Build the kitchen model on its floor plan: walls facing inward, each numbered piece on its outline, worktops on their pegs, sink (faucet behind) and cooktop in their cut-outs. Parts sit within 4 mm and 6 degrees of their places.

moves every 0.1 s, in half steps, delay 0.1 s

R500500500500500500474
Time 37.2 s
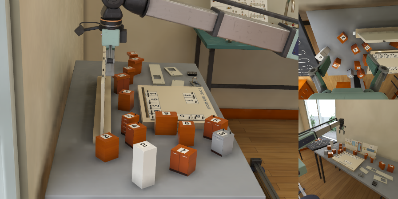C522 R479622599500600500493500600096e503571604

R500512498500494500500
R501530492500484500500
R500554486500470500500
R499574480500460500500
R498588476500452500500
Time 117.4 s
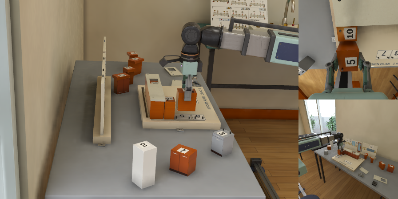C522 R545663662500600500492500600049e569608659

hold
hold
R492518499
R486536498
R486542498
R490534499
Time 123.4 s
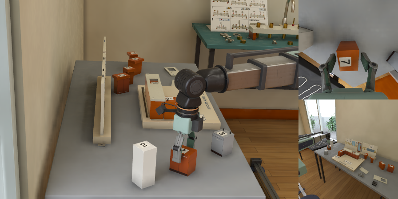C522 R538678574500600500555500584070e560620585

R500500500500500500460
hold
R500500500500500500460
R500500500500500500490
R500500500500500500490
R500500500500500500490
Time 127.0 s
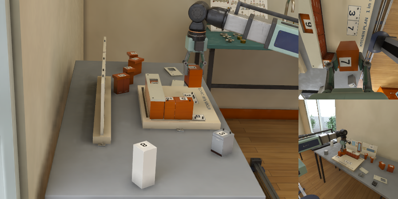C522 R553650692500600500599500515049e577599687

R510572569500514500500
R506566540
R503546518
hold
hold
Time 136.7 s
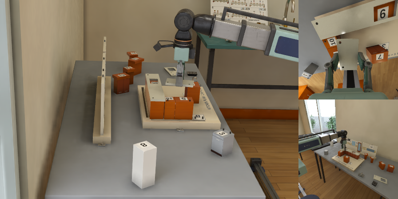C522 R539653672500600501511499599053e563600668

R497534450498474500500
R498544470
R498538486
hold
hold
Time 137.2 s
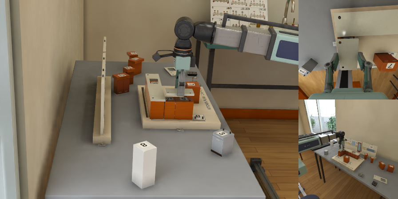C522 R538659662500600500493500600053e563605660

hold
hold
R502506500
R502512500
R502516498
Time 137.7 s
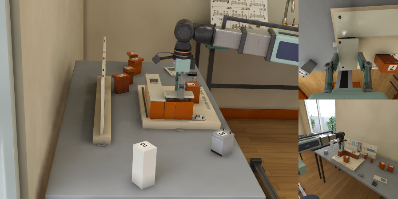C522 R538661662500600500493500600053e563606660

R500516498
R500516498
R500516500
hold
R500506500
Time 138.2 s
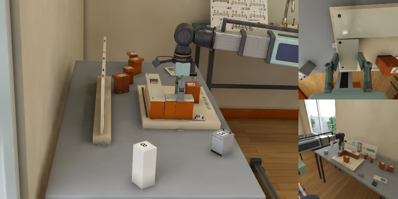C522 R538664661500600500493500600053e563609659

hold
R500502500500498500500
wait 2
R500502500500500500500
R500502500500500500510
hold
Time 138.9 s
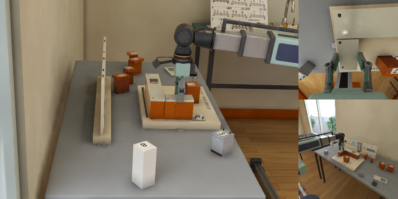C522 R538664661500600500492500600053e563609659

hold
hold
hold
hold
R499476494
R496454486500498500500
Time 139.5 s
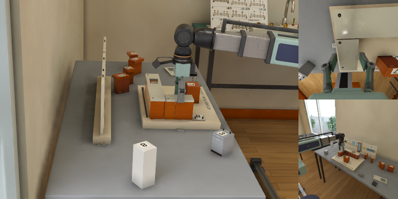C522 R538664661500600500492500600063e563609659

R488444459500494500500
R480450430500490500507
R471464399500486500500
R465474376500482500500
R464482364500480500500
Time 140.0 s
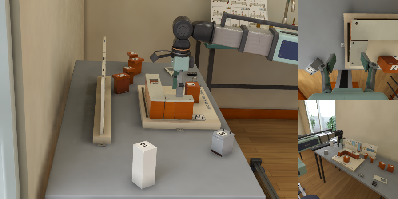C522 R535655650500600500487500599070e561602652

R461484358500480500500
R460484356500480500500
R460484356498478500500
R460486354498478500500
R460486356498478500500
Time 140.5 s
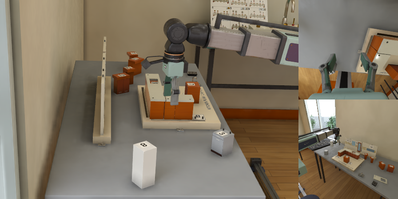C522 R527652622500600500473499596070e553599628

R458486355500480500500
R458484357500480500500
R458484357500480500500
R460484356498478500500
R460486356498478500500
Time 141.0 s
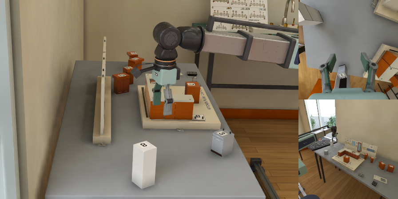C522 R519649591500600501458499591070e542595599

R460486354498478500500
R460486354500478500500
R461486358500480500500
R465494372500482500500
R470506391498484500500
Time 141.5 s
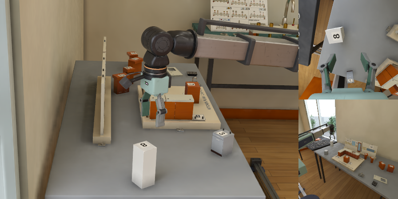C522 R512646566500600501447499585070e535593578

R478524420498488500500
R487536451
R494532475
hold
hold
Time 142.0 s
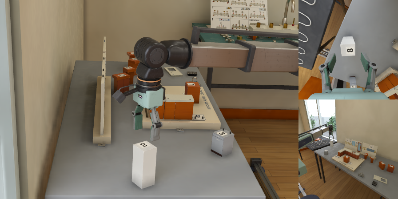C522 R508651553500600500441500581070e530596565

hold
hold
R498522500500498500500
R498544500
R498562500
R500564500
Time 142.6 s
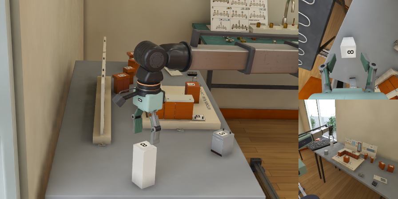C522 R508654553500600500441500581070e530600564

R500556500
R500544500
R500528500
hold
hold
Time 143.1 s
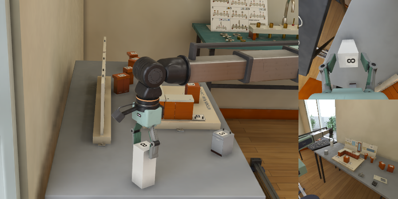C522 R508665553500600500441500580070e530609564

R500502500500500500460
R500502500500500500460
R500500500500500500460
R500500500500500500460
R500500500500500500490
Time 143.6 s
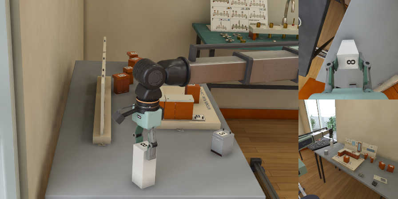C522 R508665553500600500441500580049e530609564

R500500500500500500490
R500500500500500500490
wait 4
R501474504
R506448511500502500500
R517432536500506500500
R532434564500510500500
R544444593500514500500
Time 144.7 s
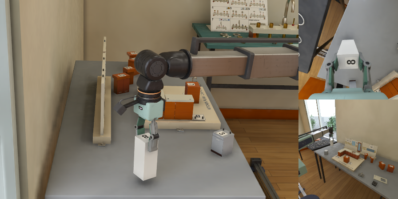C522 R509658556500600500442500581049e531604566

R555452613500516500500
R561458626500518500500
R562462632500518500500
R564464634500520500500
R564462632502520500500
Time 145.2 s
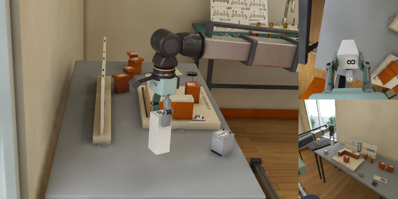C522 R521648581499600499453500588049e545595590

R564462634502520500500
R564464634502520498500
R562464634500520500500
R564462634500520500500
R564462634500520500500
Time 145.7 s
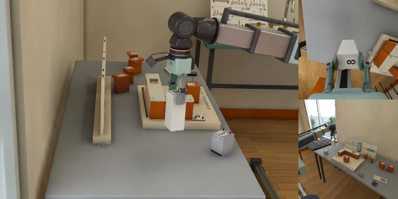C522 R532642605500600500464500593049e555590609

R564462634502520500500
R564464634502520498500
R564464632502520500500
R564466634500520500500
R564470634500520500500
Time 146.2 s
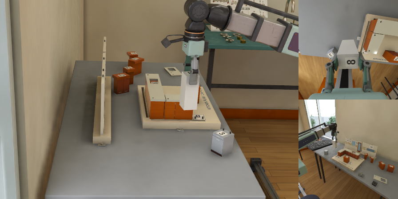C522 R545634631500600500477500597049e568585632

R564480634500518500500
R562492632502518500500
R555512615502516500500
R546534594502514498500
R531568562
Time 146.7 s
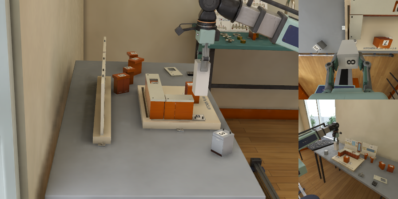C522 R557633658500600499490500599049e581584657

R517592536502506500500
R509596517
R503582506
R502552502
hold
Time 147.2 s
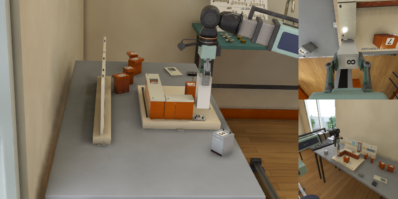C522 R560649663500600500493500600049e584597660

R500510500
hold
hold
hold
R492518499
R486534498
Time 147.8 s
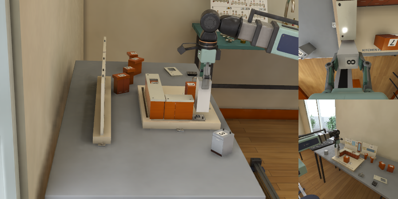C522 R560651663500600500493500600049e584598660

R486540498
R490532498
R496524499
R500518498
R500512500
